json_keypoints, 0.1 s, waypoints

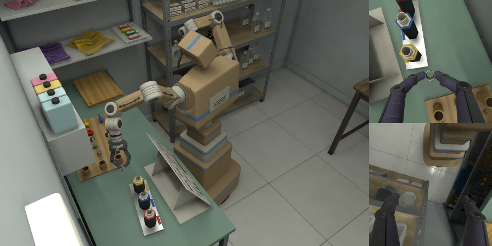R 314 -146 238, 0 0 -100, 0 100 0, 126, tips 0 -74 146, 0 74 147. L -37 717 157, -30 19 -94, 54 84 0, 15, tips 0 15 146, 0 -17 146. Base. Camera -976 1237 1400, 50 -53 -68, -73 -68 -1
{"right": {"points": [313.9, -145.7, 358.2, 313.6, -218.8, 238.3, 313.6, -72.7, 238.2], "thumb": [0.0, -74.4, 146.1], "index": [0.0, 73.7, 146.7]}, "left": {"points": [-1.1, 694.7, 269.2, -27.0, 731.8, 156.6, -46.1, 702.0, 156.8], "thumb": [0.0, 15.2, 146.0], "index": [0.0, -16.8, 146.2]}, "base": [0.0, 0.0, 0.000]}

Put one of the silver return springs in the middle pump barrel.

{"right": {"points": [314.5, -145.6, 357.9, 314.3, -218.7, 237.9, 314.4, -72.6, 237.9], "index": [0.0, 73.6, 146.8]}, "left": {"points": [-93.5, 719.8, 278.1, -133.6, 741.1, 166.6, -139.4, 720.6, 166.8], "thumb": [0.0, 3.4, 141.2], "index": [0.0, -0.8, 139.7]}, "base": [0.3, 0.3, 0.000]}
